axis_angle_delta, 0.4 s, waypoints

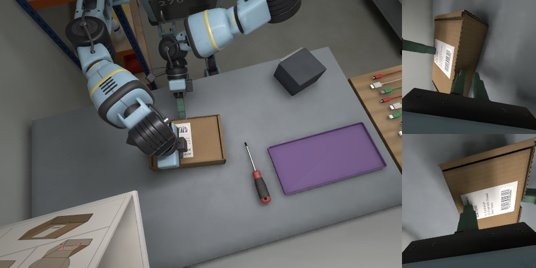R 686 -110 84, 1 14 -99, -100 8 0, 0. L 542 -83 47, 76 -7 -65, -65 4 -76, 18. Base. Camera 846 -47 703, -32 2 -95, 18 98 -4

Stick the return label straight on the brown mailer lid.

right position: 0.0 0.0 -0.5; rotation: 0.10 0.99 0.12 0.2; gripper: 0.0
left position: 0.4 0.0 -0.4; rotation: 0.05 0.89 -0.46 0.1
base: 0.0 0.0 0.0
